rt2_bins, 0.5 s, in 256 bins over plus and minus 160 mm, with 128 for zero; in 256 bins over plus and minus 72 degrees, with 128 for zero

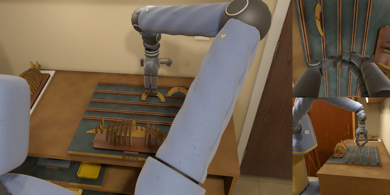R 817 -166 122, -6 -1 -100, -100 4 6, 0, tips 0 -10 175, 15 10 177, -15 10 178. Base. Camera -147 -307 905, 75 14 -65, 15 -99 -4

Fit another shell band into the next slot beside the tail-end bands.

0 58 131 178 128 128 70 255 128 128 128 128 128 128 128 128 128 128 128 128
